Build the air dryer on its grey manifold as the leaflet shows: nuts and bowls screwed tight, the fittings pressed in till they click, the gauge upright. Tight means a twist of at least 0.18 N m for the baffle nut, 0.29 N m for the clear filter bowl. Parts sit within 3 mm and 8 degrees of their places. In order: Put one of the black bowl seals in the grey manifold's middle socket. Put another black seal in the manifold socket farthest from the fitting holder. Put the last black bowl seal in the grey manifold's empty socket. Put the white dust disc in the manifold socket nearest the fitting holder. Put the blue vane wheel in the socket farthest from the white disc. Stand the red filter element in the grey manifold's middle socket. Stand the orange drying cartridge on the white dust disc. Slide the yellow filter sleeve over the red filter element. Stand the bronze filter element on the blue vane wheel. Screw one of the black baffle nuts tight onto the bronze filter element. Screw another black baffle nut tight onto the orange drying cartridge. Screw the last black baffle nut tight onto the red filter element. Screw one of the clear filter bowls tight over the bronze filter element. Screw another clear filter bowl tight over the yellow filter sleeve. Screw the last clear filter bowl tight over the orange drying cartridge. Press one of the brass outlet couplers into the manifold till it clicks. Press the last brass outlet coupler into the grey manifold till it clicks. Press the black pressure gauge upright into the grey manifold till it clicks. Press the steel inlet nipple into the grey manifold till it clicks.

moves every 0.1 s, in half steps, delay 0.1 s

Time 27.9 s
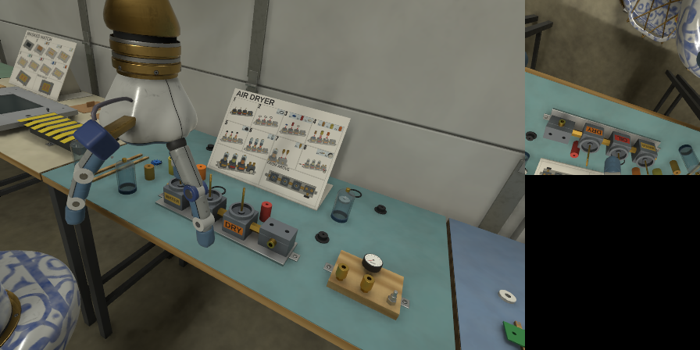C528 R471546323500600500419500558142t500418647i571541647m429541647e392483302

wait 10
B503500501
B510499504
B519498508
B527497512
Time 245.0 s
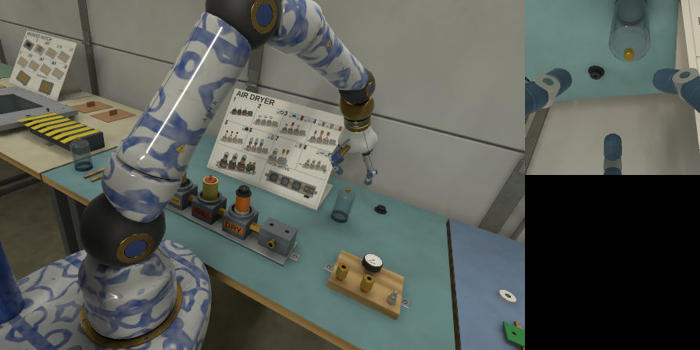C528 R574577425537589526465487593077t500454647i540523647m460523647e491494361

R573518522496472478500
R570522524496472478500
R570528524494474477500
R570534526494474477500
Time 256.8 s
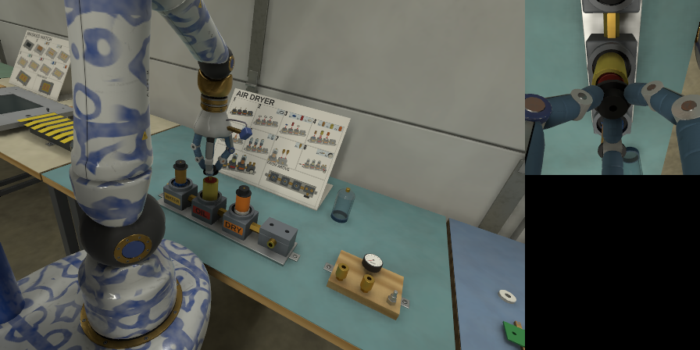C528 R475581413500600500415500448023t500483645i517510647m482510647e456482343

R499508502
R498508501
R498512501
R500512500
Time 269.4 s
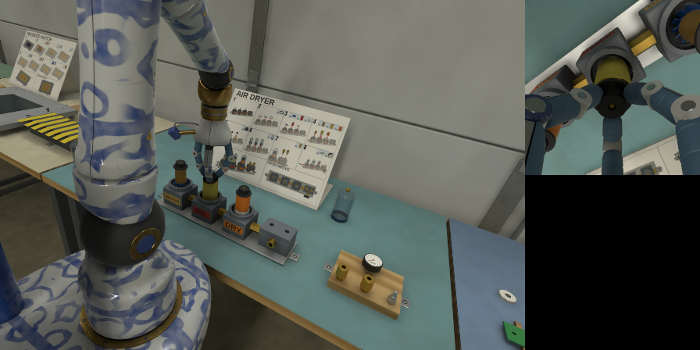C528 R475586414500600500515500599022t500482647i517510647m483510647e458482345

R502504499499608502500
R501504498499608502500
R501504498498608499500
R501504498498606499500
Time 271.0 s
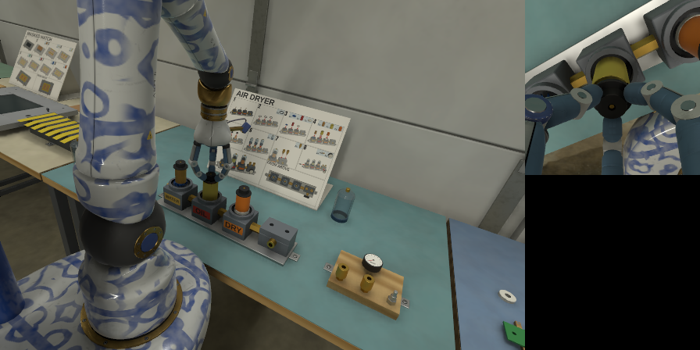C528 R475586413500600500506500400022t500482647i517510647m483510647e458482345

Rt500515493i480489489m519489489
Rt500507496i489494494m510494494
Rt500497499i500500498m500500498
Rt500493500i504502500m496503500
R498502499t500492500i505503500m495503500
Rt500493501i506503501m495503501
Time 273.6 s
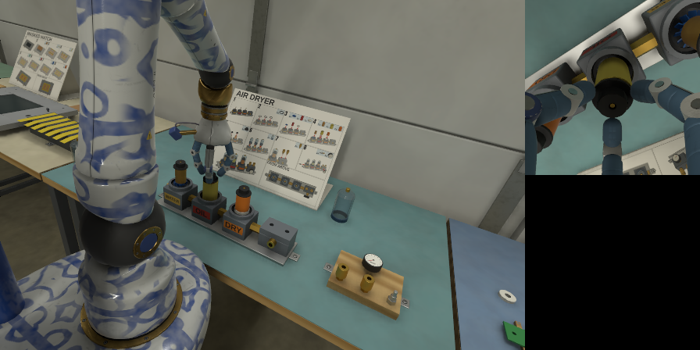C528 R475586413500600500488500599035t500475646i522513647m478512646e458482345

R500500500500394500500
R500500500500394500500
R500500500500394500500
R500500500502394501500
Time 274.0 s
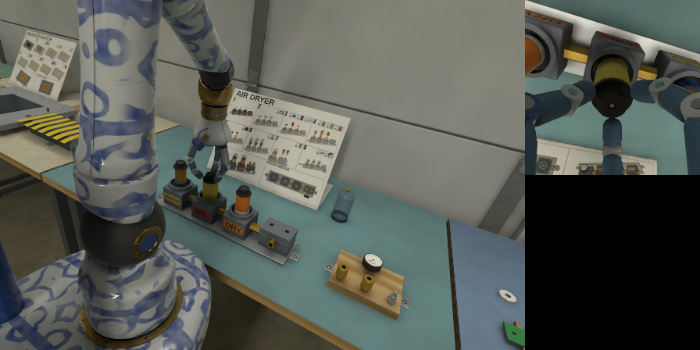C528 R475586414500600500419500559035t500475646i522513647m478512646e458482345

R500500500502394501500
R500498500501394498500
R500500500501396498500
R500502500500396500500
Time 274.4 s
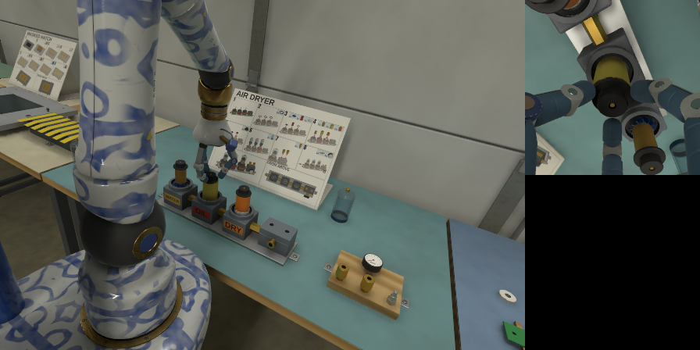C528 R475586414500600500402500481035t500475646i522513647m478512646e458482345

R501502498500394500500
R500502500500394500500
R500502500500418500500
R500502500500460500500
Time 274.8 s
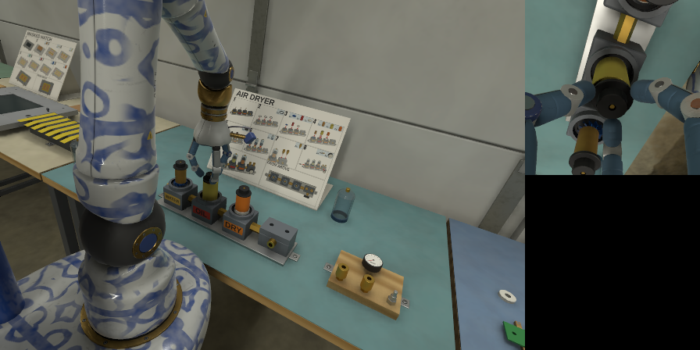C528 R475586414500600500444500417035t500475646i522513647m478512646e458482345

hold
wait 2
Rt500504500i496497500m504498500
hold
Rt500505500i496497500
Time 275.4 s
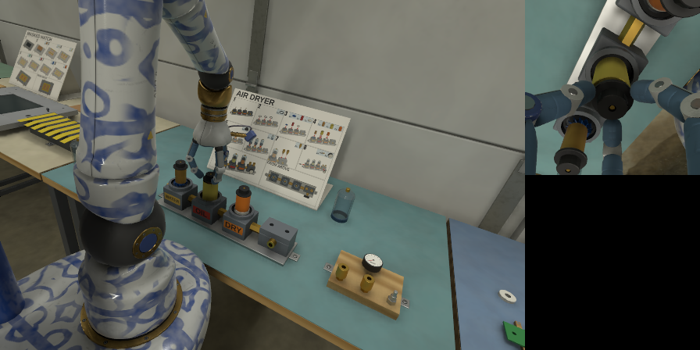C528 R475587413500600500452500412034t500475646i522513647m479512646e458482346

Rt500499500i496498500m504498500
Rt500503499i496498499m503498499
Rt500505498i493496497m506496497
R502500501500524500500t500508497i491495496m508496496
R502502501500568500500t500507498i491495496m509495496
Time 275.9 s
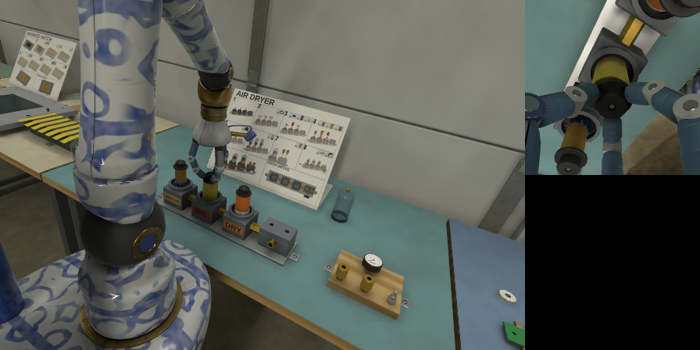C528 R475586413500600500452500412025t500479646i517510646m482510646e458482345

R500502500500598500500t500507497i490495495
R500500500500604500500t500507497i489494495m511493495
R500500500500606500500t500508497i488494494m512493494
R500502500500608500500t500509496i487493493m513492493
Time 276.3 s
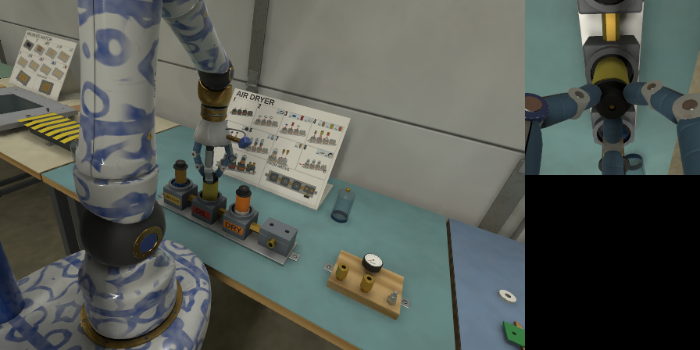C528 R475586413500600500409500458023t500481646i518509646m483510646e458482345

R500500500500606500500t500510496i486493493
R499500502500606500500i484492492m515491492
R501500502500606500500t500511495i483492491m516490491
R502500501500606500500
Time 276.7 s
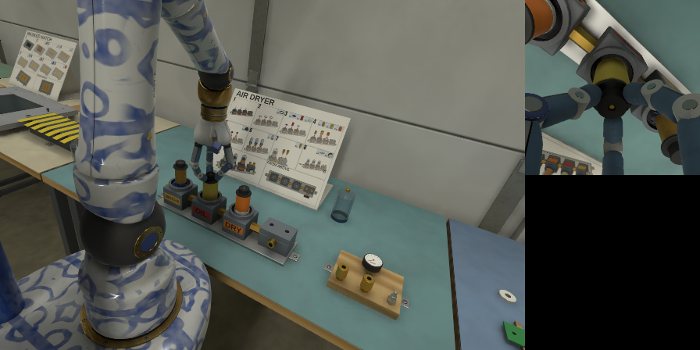C528 R475586414500600500408500539023t500481646i518509646m483510646e458482345

R502500501500608500500t500513494i481491490m517489490
R500500500499606502500t500514494i480490489m518489489
R500500500499604502500
R500500500500606500500
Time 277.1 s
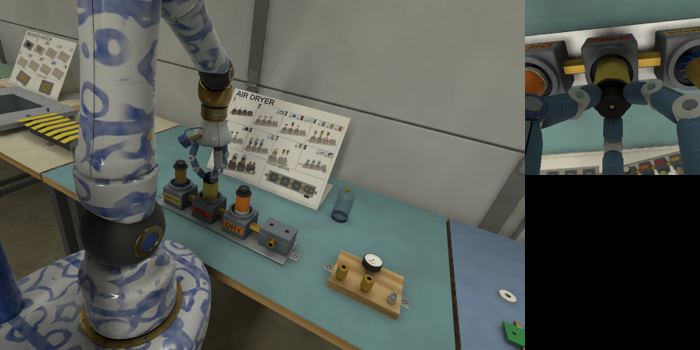C528 R475586414500600500465499594023t500481646i518509646m483510646e458482345

R500500500500606500500
R500500500500606500500
R500500500500608500500
R500500500499606502500
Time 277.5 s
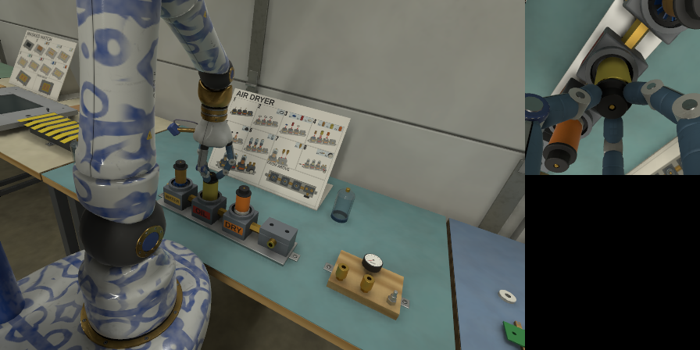C528 R475586414500600501545499589023t500481646i518509646m483511646e458482345

R500500500499604502500
R500500500500606500500
R500500500500606500500
R500500500499606502500
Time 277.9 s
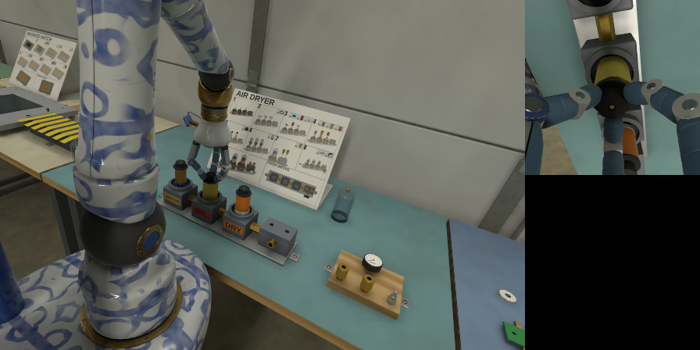C528 R475586414500600501596499529023t500481646i518509646m483511646e458482345

R500500500499604502500
R500500500500606500500
R500500500500606500500
R500500500500606500500
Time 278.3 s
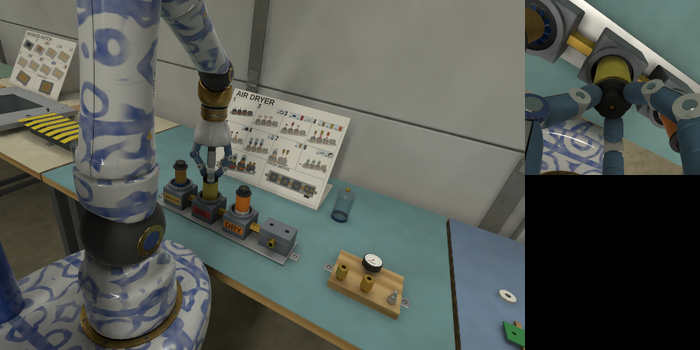C528 R475586413500600500587500450023t500481646i518509646m483511646e458482345

R500500500500606500500
R500500500500606500500
R500500500499582502500
R500500500500540500500
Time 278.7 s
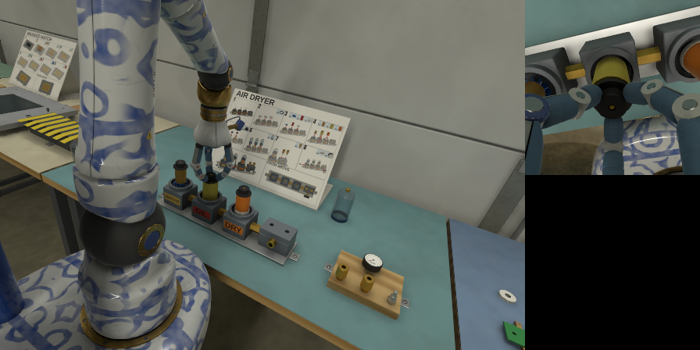C528 R475587413501600500523500403023t500481646i518509646m483511646e458482345

hold
Rt500509496i485493493m513491493
hold
Rt500508497i487494494m511492494
Rt500502499i493498497m505496497
Rt500496500i501502499m498500499
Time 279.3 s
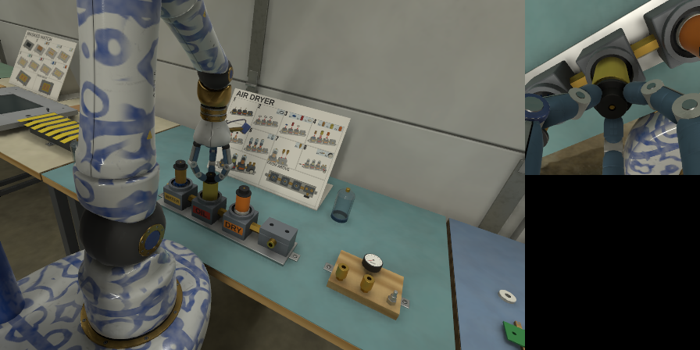C528 R475587413501600500506500400023t500481646i518509647m483511646e458482345

Rt500494500i504503500m495502500
Rt500494501i504504500m494502501
Rm496502501
R502498501500476500500
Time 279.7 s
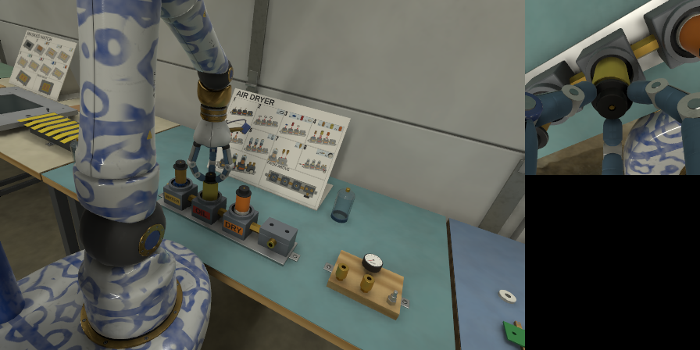C528 R475587413501600500506500400033t500475646i521512646m479512646e458482345

R502498501500432500500
R500498500500404500500t500501500
R500498500500394500500
R500498500500392500500i500499500
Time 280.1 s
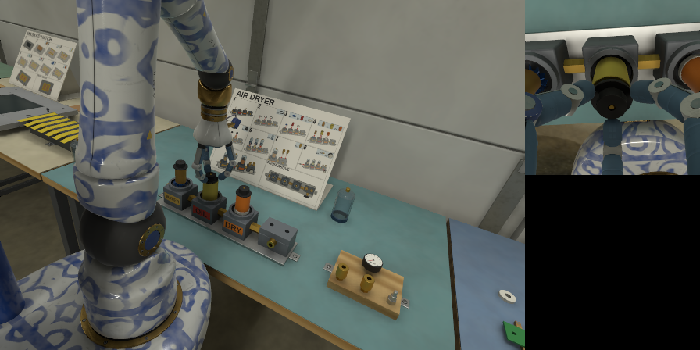C528 R475586414501600500557500418035t500475647i522513646m478513647e458482345

R500500500500396500500
R500500500500394500500
R499500502500394500500
R499500502500394500500
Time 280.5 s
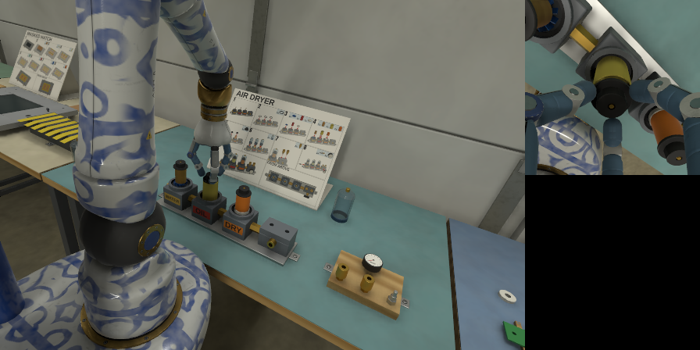C528 R475586414501600500599499486034t500475647i522512646m478513647e458482345

R500500500500396500500
R500500500500394500500
R500498500500394500500
R500500500500394500500
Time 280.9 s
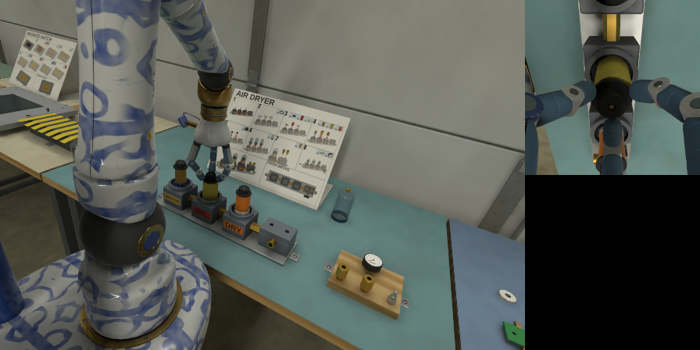C528 R475586414500600501578499562034t500475647i522512646m478513647e458482345

R500500500500394500500
R500500500500392500500
R500500500500394500500
R500500500500394500500
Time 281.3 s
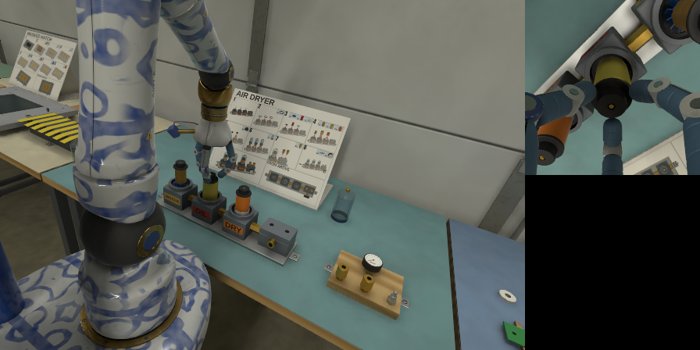C528 R475586414500600501508499600034t500475647i522512646m478513647e458482345

R500498500500396500500
R500498500500394500500
R500500500501394498500
R500500500501394498500
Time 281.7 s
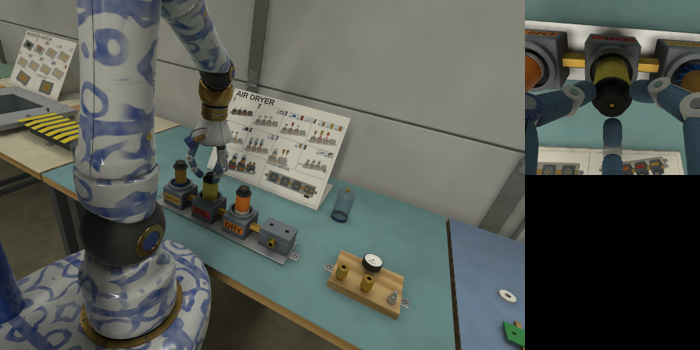C528 R475586414499600501433499574034t500475647i522512646m478513647e458482345

R501500498500392500500
R500500500500394500500
R500500500501394498500
R500500500501396498500
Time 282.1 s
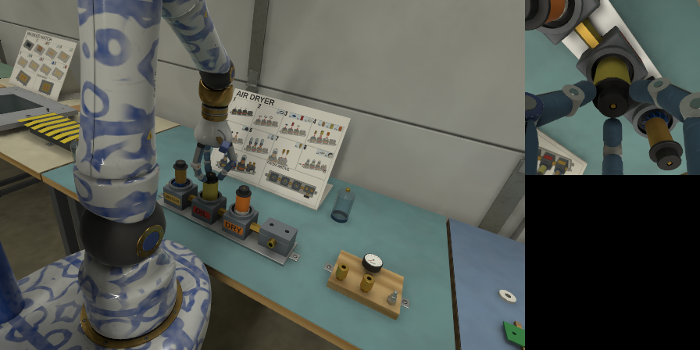C528 R475586414500600500400500501034t500475647i522512646m478513647e458482345

R500502500500396500500
R500502500500394500500
R500502500500394500500
R501502498500418500500
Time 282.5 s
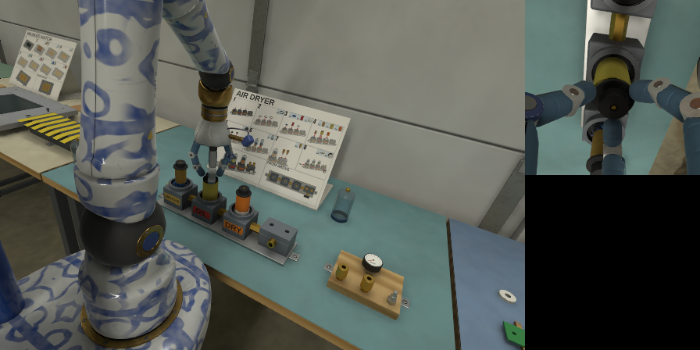C528 R475587414500600500431500428034t500475647i522512646m478513647e458482346

R501502498500462500500
R500500500
hold
hold
Rt500505500i496498500m504498500
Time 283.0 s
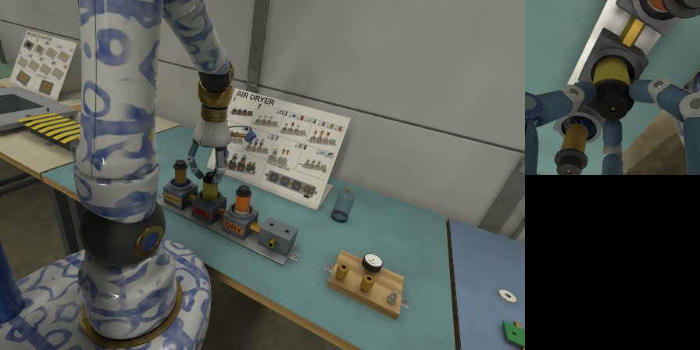C528 R475587414500600500452500412034t500475647i522512646m478513647e458482346

hold
Rt500505500i496498500m504497500
Rt500506497i494497497m506496497
R500500500500522500500t500506497i493496497m507496497
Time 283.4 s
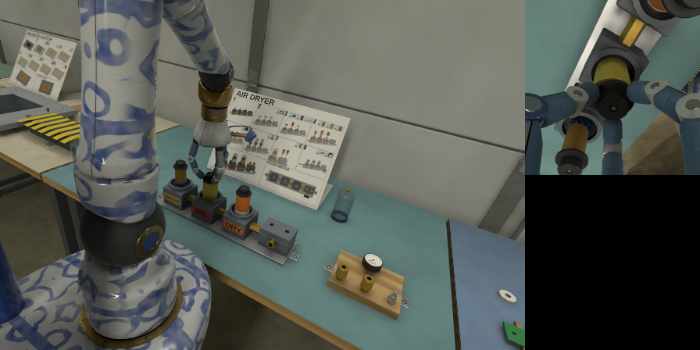C528 R475587414500600500452500412029t500478647i520511647m480511647e458482346

R500502500500562500500t500507497i492496497m508496497
R500502500500590500500t500506498i492496497m508495497
R500502500500598500500i491496497m509495496
R500502500500598500500t500507498i490495496m510494496
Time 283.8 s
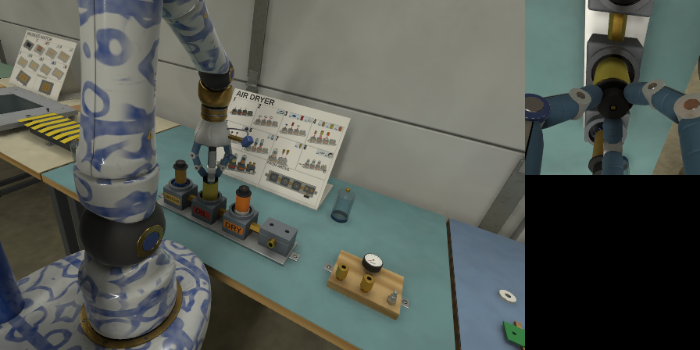C528 R475587414500600500416500446023t500482646i518509646m482511646e458482346

R500502500500600500500t500508497i489495495m511493495
R500504500500600500500i488494494m512493494
R500504500500600500500t500509496i486493494m513492493
R500506500499598502500t500510495i485493493m514491492
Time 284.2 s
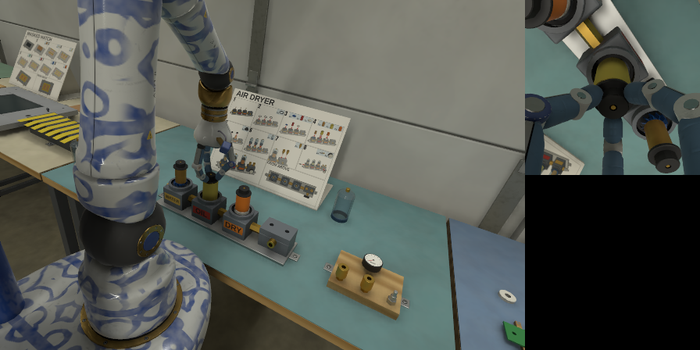C528 R475587414500600500402500518023t500482646i518509646m483511646e458482346

R500506500499598502500
R500508500500600500500t500512494i483492491m516490491
R498508499500600500500
R500510500500598500500t500514494i481490490m518489490
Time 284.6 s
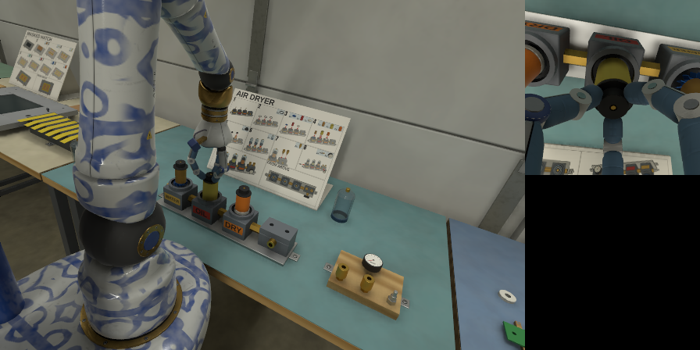C528 R475587414500600501441499581023t500482646i518509646m483510646e458482345

R499510502499598502500t500514493i480490489m519489489
R499510502499598502500t500515493i479489489m520488488
R499510502500598500500t500516492i478489487m521488487
R499510502500598500500t500517492i477488487m522487487
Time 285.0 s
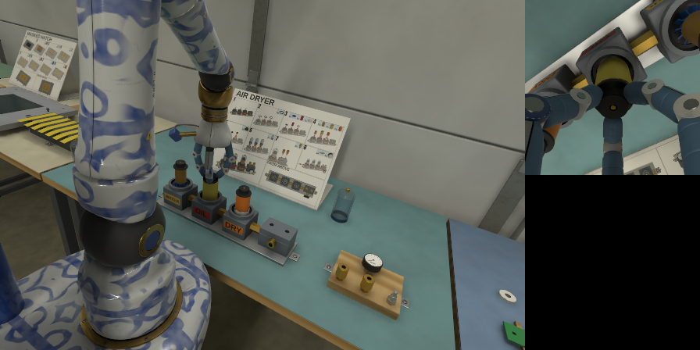C528 R475587413500600501512499599023t500482646i518509646m483510646e458482345

R499510502499600502500t500518491i476488486m523486486
R499510502499600502500i475487485m524486485
R499510502500600500500t500519490i474487484m525485484
R499510502500576500500t500520489i473487483m525485483
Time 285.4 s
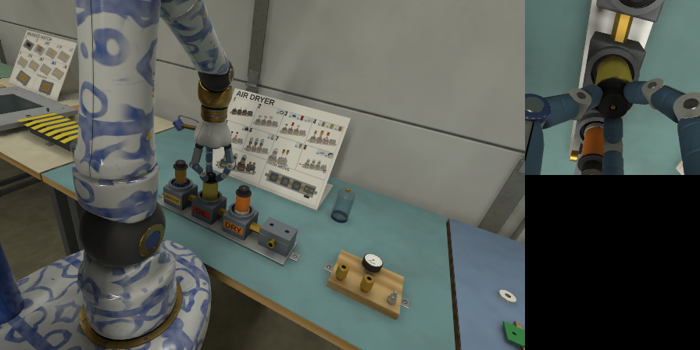C528 R475587413500600501577499564023t500482646i519509646m483511646e458482345

R499510504499536502500t500521489i472487482m526484482
Rt500522488i470487481m525482481
Ri469487481m526481481
Rt500523487i468487480m527480480
